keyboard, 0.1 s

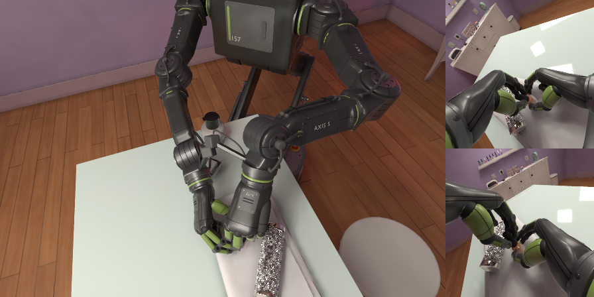R -10 605 231, 77 50 -40, -46 0 -89, 23, tips 15 27 124, 24 64 125, 6 67 125, -10 43 56, -22 42 50. L -3 567 230, 1 100 0, 39 -1 92, 9, tips 16 -35 124, 24 -59 125, 6 -59 125, -10 -42 57, -22 -42 51. Camera 655, -6 78 63, 100 7 0

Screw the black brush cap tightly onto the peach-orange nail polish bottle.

R> x15 L> e10 x9
